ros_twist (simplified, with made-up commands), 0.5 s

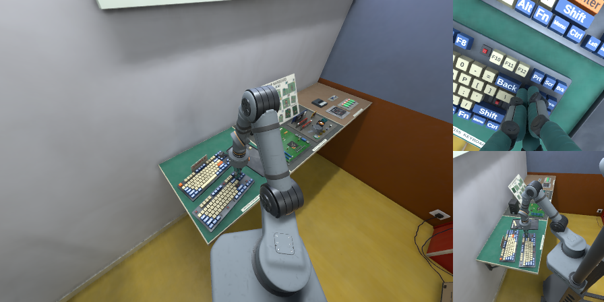R 492 36 40, 0 0 -100, 94 35 0, 2. Base. Camera 17 158 791, 66 -9 -74, -13 -99 0

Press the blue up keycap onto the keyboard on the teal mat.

twist: {linear: {x: 0.047, y: -0.067, z: 0.067}, angular: {x: 0.00, y: 0.00, z: -0.08}}
gripper: {position: 0.027}
cmd_vel: {linear: {x: 0.000, y: 0.000}, angular: {z: 0.000}}
